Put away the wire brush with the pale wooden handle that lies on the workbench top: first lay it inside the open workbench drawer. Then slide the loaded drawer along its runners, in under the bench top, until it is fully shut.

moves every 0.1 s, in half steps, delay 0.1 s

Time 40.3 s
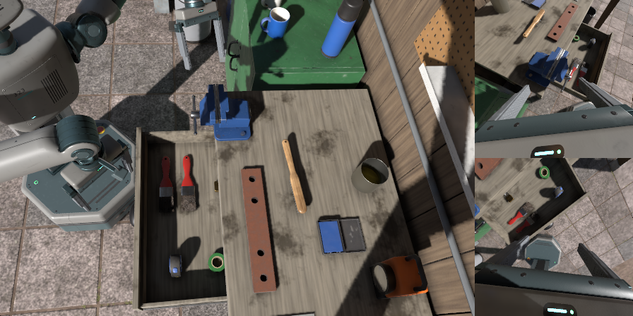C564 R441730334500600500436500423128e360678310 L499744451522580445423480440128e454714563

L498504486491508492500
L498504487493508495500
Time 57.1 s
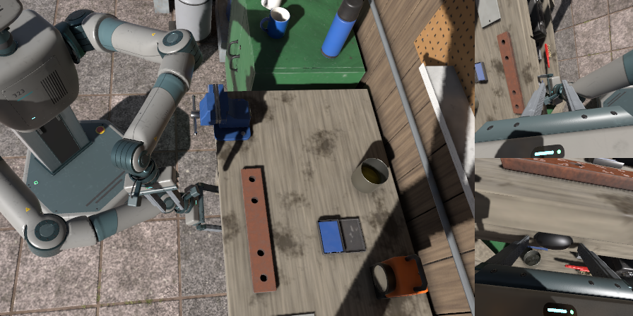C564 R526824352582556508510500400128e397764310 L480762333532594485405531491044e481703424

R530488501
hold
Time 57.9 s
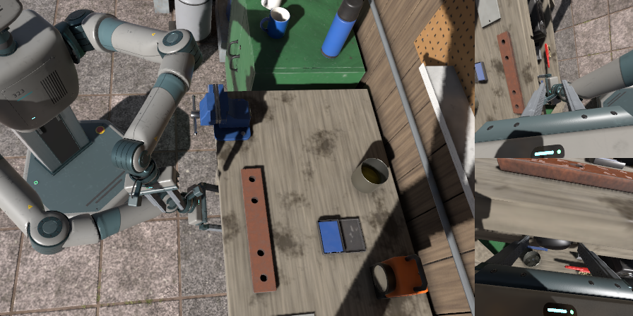C564 R528824352582557508510500400128e399763312 L481762333532594485405531491044e481703424

R420486492 L494500501
R395490488
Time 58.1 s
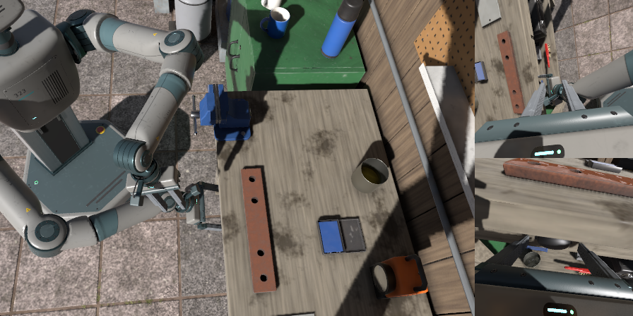C564 R525822352583555508510500400128e397764310 L481762333532594485405531491044e481703424

R393492488 L492500499
R404492490
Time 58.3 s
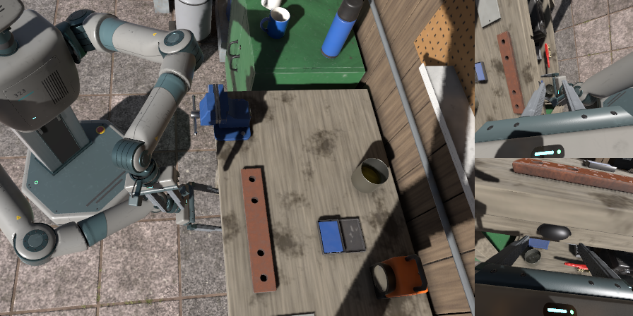C564 R516822351583555508509500400128e390765304 L480762333532594485405531491044e481703424

R430496494
R454498498 L500502500
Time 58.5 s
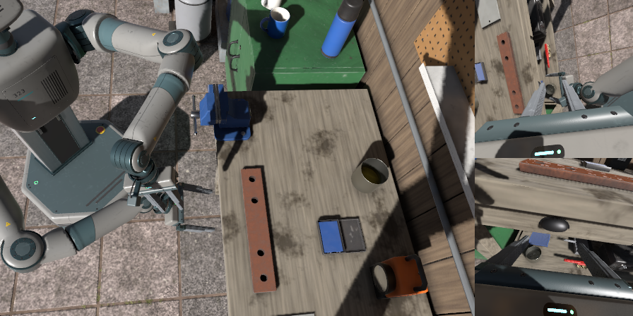C564 R508821350584554508509500400128e384767300 L480762333532594485405531491044e481703424

L502502500
R490500500
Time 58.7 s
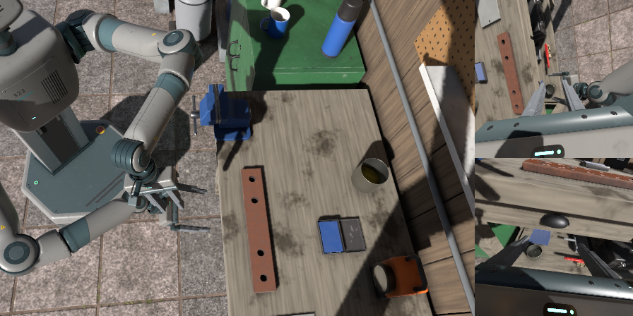C564 R505821350584554508509500400128e380767297 L480762333532594485405531491044e481703424

hold
hold
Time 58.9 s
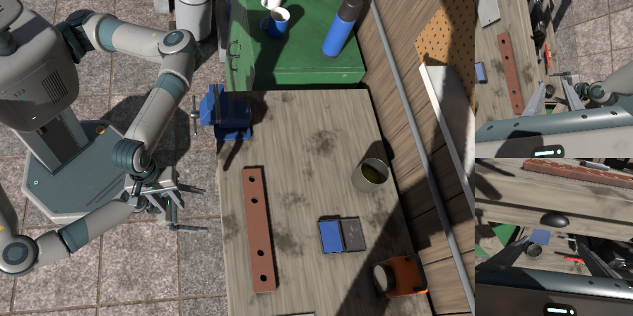C564 R504821349583554508509500400128e379767297 L481762333532594485405531491044e481703424

L496500499
hold
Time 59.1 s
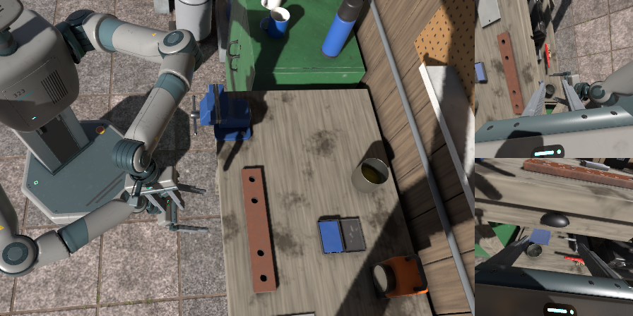C564 R504821349583555508510500400128e379767297 L481762333532594485405531491044e481703424

hold
hold
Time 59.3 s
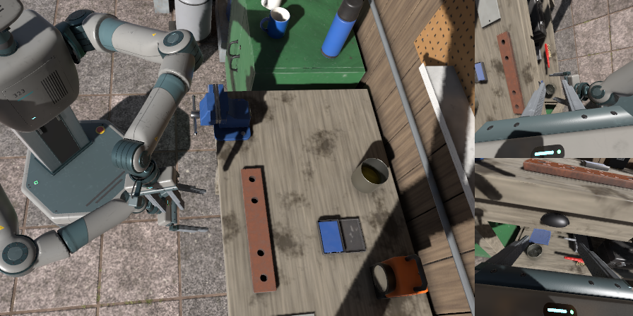C564 R504821349583555508510500400128e379767297 L480762333532594485405531491044e481703424

hold
hold
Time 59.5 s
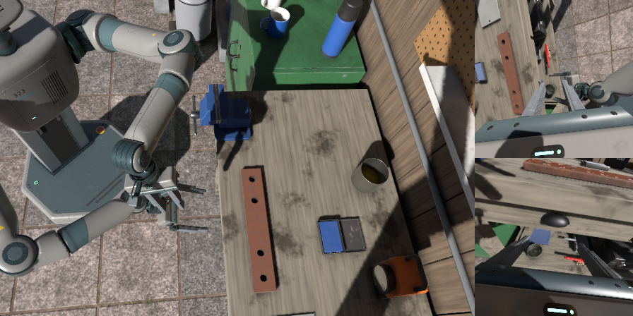C564 R504821350583555508510500400128e379767297 L480762333532594485405531491044e481703424

hold
R496500499
done
